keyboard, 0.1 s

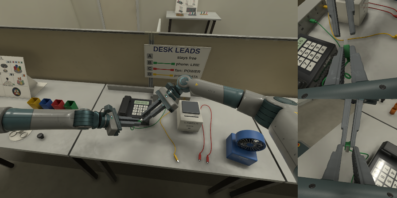R -18 552 404, -75 57 -33, -40 0 91, 22. L -60 576 386, 75 57 33, 40 0 -92, 12. Base. Camera 720, 0 72 69, 100 0 0

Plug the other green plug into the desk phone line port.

R> a2 f2 s2 L> x11
